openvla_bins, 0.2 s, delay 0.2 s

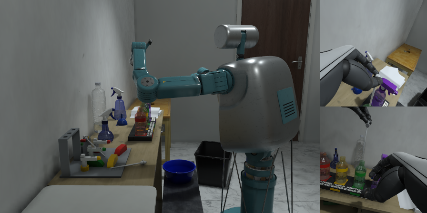R 96 -80 1673, -40 86 -31, -91 -37 16, 32, tips 15 24 124, 21 70 125, 4 71 125. L -99 -215 1584, 45 48 75, 82 12 -56, 0, tips 16 -36 124, 16 -57 126, 7 -45 62. Base. Camera 1225, -2 -98 -21

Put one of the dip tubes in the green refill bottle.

128 128 128 128 128 128 84 128 128 128 128 128 128 128 128 128 129 154 134 128 128 128 0 128 128 128 128 128 128 128 128 128 128 128 128
